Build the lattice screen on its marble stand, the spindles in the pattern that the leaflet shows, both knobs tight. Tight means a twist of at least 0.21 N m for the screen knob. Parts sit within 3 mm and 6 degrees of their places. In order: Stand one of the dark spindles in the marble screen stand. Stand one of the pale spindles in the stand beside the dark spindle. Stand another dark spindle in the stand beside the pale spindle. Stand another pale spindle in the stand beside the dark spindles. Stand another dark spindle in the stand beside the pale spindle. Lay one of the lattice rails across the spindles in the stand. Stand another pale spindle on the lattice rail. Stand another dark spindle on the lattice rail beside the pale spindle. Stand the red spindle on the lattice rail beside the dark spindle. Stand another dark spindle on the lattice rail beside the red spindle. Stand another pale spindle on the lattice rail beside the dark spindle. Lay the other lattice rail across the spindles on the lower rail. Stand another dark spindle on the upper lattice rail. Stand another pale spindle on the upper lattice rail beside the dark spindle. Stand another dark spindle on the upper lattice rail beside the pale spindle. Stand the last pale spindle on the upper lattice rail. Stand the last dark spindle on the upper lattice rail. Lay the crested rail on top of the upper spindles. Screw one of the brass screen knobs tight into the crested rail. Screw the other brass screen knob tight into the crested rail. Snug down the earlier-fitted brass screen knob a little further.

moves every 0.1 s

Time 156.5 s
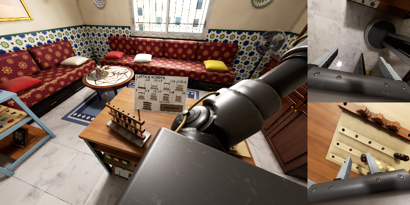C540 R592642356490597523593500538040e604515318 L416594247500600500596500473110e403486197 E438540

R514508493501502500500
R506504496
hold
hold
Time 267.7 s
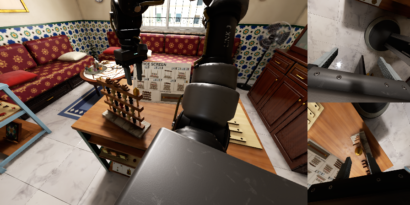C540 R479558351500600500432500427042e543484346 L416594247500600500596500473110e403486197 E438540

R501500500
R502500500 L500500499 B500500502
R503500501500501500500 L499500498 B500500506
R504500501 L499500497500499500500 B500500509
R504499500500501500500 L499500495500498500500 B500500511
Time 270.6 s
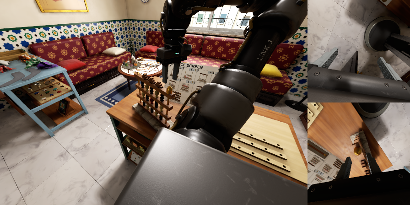C540 R516559354500600500414500448042e576493336 L416595247500600500596500473110e402486197 E438540

L500500501
hold
hold
R509503506500498500500e505500494
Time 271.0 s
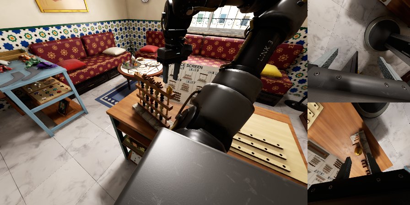C540 R516559354500600500414500449042e577493336 L416595247500600500596500473110e402486197 E438540

R520507513500495500500e511499487
R533511519500493500500e516497477
R542513521500492500500e516493470
R549514522500492500500e514492467
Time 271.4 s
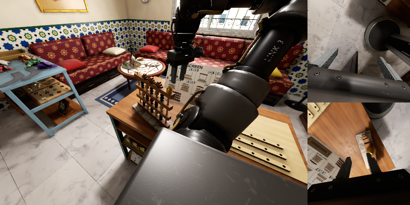C540 R528563360500600499419499442042e582492328 L416595247500600500596500473110e402486197 E438540

R552514521501493500500e516499474
R554515519501493500500e518507482
R554516518501494499500e517510487
R555516517500494499500e510503485
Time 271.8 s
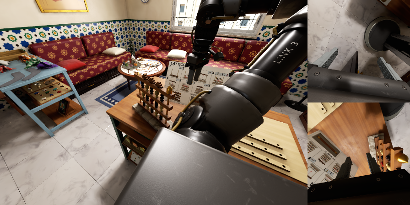C540 R548569368499600500425499434042e589494319 L416595247500600500596500473110e402486197 E438540

R555515516500495499500e507501486
R555514514501495499500e508504490
R555514514501496499500
R556515514501496499500
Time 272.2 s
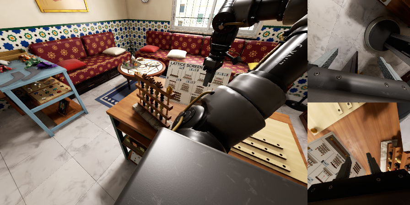C540 R568574373499600500429499430042e592496316 L416594247500600500596500473110e402486197 E438540

R556516514500496499500
R555516514500495499500
R555517514500495499500
R555518514501495499500
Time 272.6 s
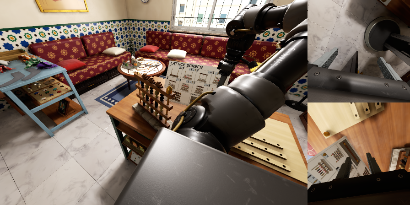C540 R592581379499600499434499425042e595500317 L416594247500600500596500473110e402486197 E438540

R554520515501495499500
R553521516500494499500
R552524517500494500500
R549527518500493499500
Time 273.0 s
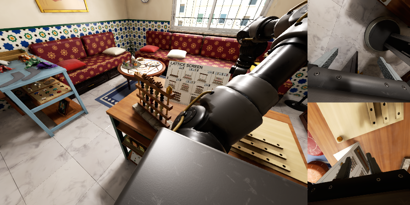C540 R614590385499600499440499420042e596506326 L416594247500600500596500473110e402486197 E438540

R545531519501492499500
R539538521501490499500
R530544521501490499500
R521548520500490499500
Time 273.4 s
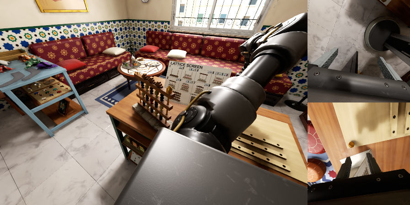C540 R630604392500600500450500413042e595520339 L416594247500600500596500473110e402486197 E438540

R515546517500492499500
R509539512501494500500
R504529507501497500500
R501516502
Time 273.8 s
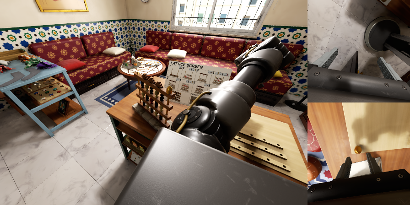C540 R634619396499600500458500409042e595533346 L416594247500600500596500473110e402486197 E438540

hold
hold
hold
hold
